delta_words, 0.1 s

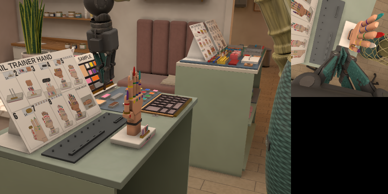R -117 240 968, 6 99 15, 92 0 -40, 1. Camera 481, 1 30 95, 100 -2 0

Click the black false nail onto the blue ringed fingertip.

R right 34 up 31 away 25 tipaway 0 close 1
